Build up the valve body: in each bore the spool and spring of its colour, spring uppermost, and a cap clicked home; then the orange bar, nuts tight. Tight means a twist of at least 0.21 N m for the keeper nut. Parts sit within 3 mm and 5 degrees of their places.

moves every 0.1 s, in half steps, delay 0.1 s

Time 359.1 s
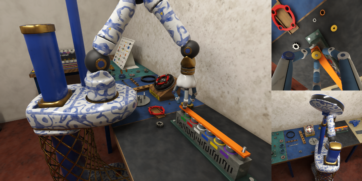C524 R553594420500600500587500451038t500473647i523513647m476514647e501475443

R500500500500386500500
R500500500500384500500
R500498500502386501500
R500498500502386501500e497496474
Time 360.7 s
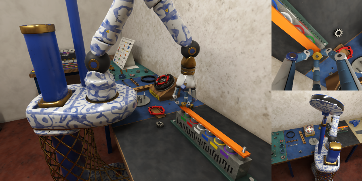C524 R553594419500600500441500581025t500481647i518510648m480510648e499472424

R500500500500550500500t500505497i491494495m512494495
R498500499498594499500t500507496i487492494m514492494
R498500499498618499500t500508496i487494494
R498500499498624499500t500508496i485494493m513491493
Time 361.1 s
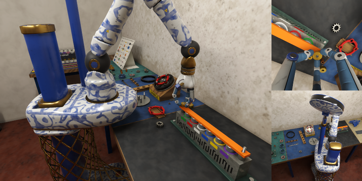C524 R553594420500600500483500599023t500482646i518509647m482511647e499472427

R500500500500624500500t500509495i483494492m514490492
R499500502500626500500t500510496m515490492
R500500500499626502500
R500500500498624501500e506506539
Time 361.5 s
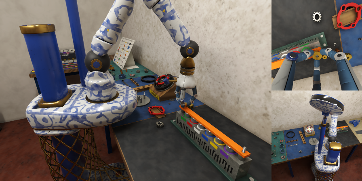C524 R553594420500600500566499575022t500482646i517508647m483510647e500472433

R501500498498624499500i483495492
R501500498498624499500
R501500498498626499500
R502500499498624499500t500510495i482495492m514490493
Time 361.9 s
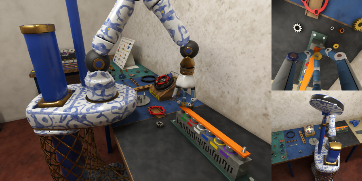C524 R553594420500600500600500495022t500482646i518509647m483510647e501474441

R501500496498624499500e505514543
R501500496498624499500
R501500496498624499500
R501500496498616499500i481498492m513490493
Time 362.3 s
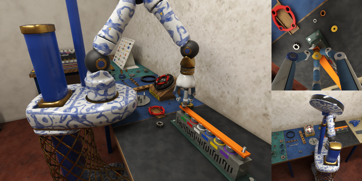C524 R553594421500600500558500419022t500481646i518508647m483509647e502477450

R501500496498576499500
hold
R499500496
R499500496500500500500
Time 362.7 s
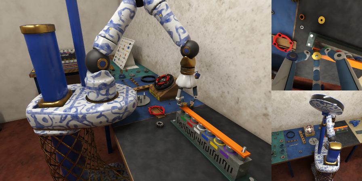C524 R553594421500600500518500402022t500481646i517507647m483509647e502478453

Rt500514493i479497490m516488490
R501500496t500521489i471492484m524483484
R503500497500502500500t500523487i469491481m526482481
R502500494500512500500t500524487i468490480m527482480
R502500494500524500500i469491481
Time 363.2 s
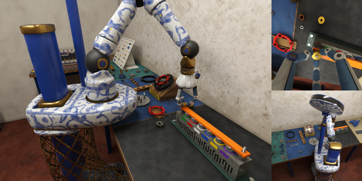C524 R554595421500600500517500401021t500482646i516507646m483509647e502478453

R501500496498532499500
R501500496498532499500
R501500496500522500500
hold
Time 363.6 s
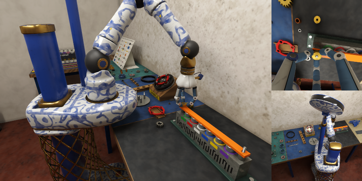C524 R553595421500600500495500400021t500482646i517507646m483509647e503479455

hold
R502500494498512499500t501522488i468493481m526481481
R502500494498522499500
hold
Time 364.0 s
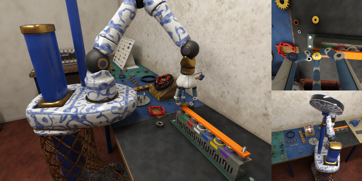C524 R553595421500600500488500401021t500482646i517507646m483509647e503480456

R501500496500506500500
hold
R502500494500502500500t501522488i468494481m525480481
Rt500517491i476491486m520485487
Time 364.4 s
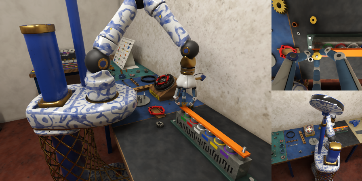C524 R554595421500600500483500401021t500482646i517507646m483509647e503480456

Rt500506498i491498497m507494497
Rt500499500i500501500m500501500
R501500496t500499500i501502500m499501500
Rt500499499i501502500m499501500
Rt500499499i502502500m499501499
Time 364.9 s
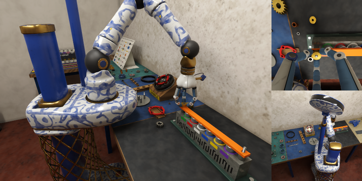C524 R554594420500600500483500402026t500479647i518507647m481510647e503480456

Rt500497499i504503500m497502499
Rt500497500i503504500
Rt500497500
Rt500499500
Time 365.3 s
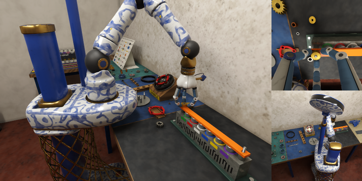C524 R554595420500600500483500402031t500476646i521510647m479512646e503480456

R500496500i501502500
R502478501500494500500
R507460504500486500500t500497500i503502500m498502500
R522458512500466500500
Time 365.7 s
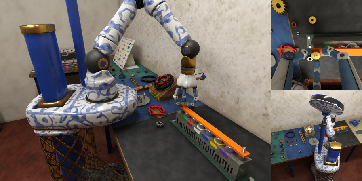C524 R554592420500600500486500401035t500475646i522513647m478512646e501478455

R534468520500448500500i502501500e497496497
R534484520500450500500e506504500
R529496516500458500500
R536508520502450501500
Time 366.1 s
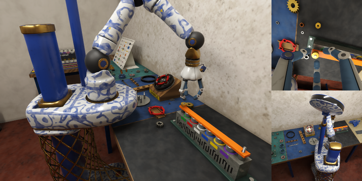C524 R560586424500600500517500401040t500472646i524514647m476514646e501478455

R547516525502436501500
R549522526500434500500
R540524521500442500500
R528524518502452501500
